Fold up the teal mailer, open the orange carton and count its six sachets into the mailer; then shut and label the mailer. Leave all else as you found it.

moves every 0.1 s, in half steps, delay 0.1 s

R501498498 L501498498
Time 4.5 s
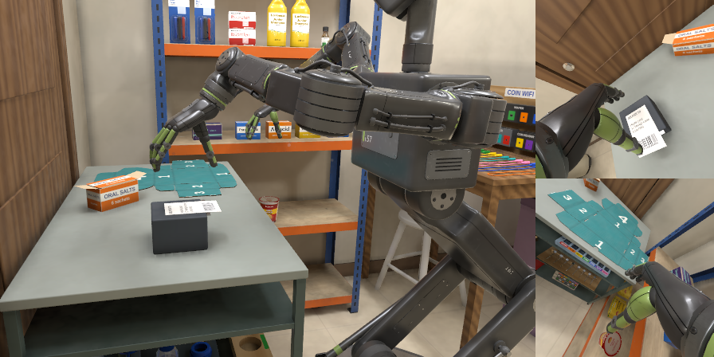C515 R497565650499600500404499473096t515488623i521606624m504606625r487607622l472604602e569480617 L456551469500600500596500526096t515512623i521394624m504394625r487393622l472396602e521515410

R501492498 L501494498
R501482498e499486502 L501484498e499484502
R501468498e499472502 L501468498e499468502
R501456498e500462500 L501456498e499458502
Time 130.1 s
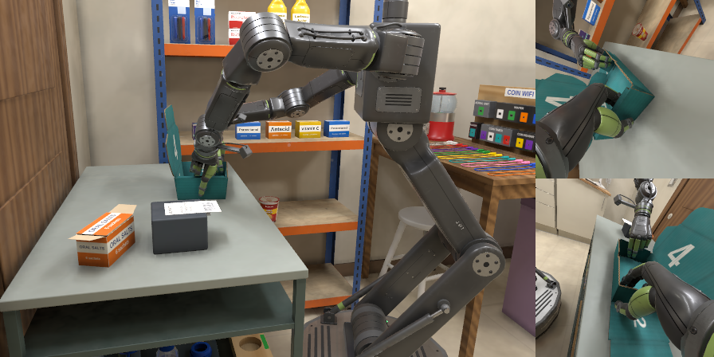C515 R461585594518594471483474405025t515527624i524567625m506567625r490540566l479539559e524535641 L454587540469595504494503400005t517464624i523443624m506446623r490457553l478458550e496491470

Lt499488496
hold
hold
L508528491t499487496
L508508491t499486496
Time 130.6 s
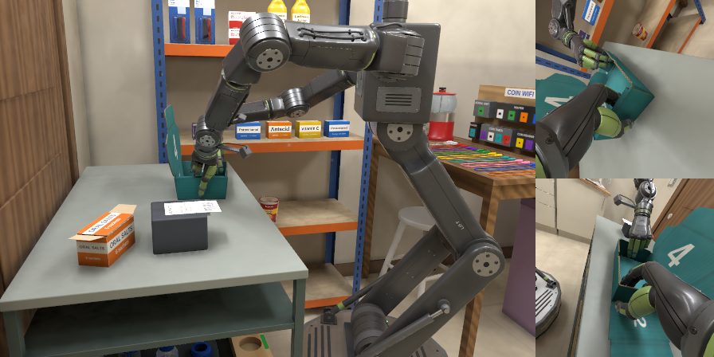C515 R461585594518594471483474405025t515527624i524567625m506567625r490540566l479539559e524535641 L453587540469595504494502400005t517465624i523443624m506446623r490457553l478458550e496491470

L506506494
L506506494i500505498m499504498
hold
hold
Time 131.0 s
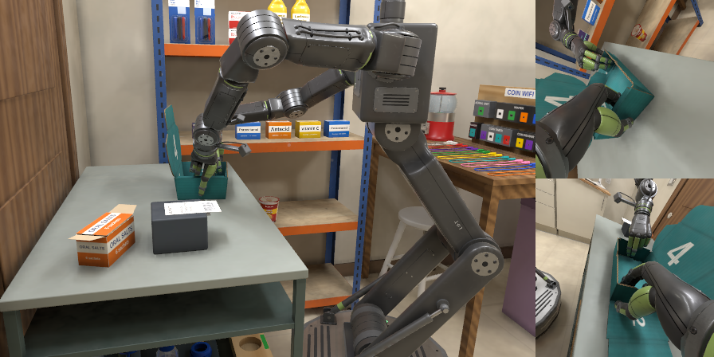C515 R460585594519594471483474405025t515527624i524567625m506567625r490540566l479539559e524535642 L454587539471596504494502400005t517463624i523442625m506444624r490457554l478458551e496490469

hold
hold
R496486500501496498500
R488476500501490498500
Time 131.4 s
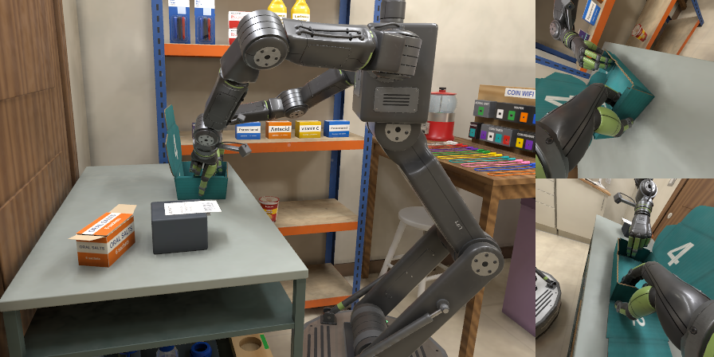C515 R460585594519594471484474405025t515527624i524567625m506567625r490540566l479539559e524535642 L454587539471596504494502400005t517463624i524442625m506444624r490457554l478458551e496490469

R482478498501488498500
R481488500502488497500
R478492500502488497500
R486492500501490498500
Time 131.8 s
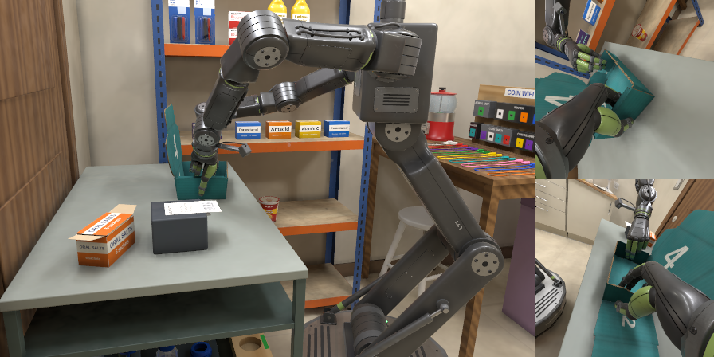C515 R455582594524593474492475403025t515527624i524567625m506567625r490540566l479539559e513526629 L454587539471596504494502400005t517463624i524442625m506444624r490457554l478458551e496490469

R497494498501492498500e465454428
Re479470451
R503496502502500501500e493486477
Re499492487
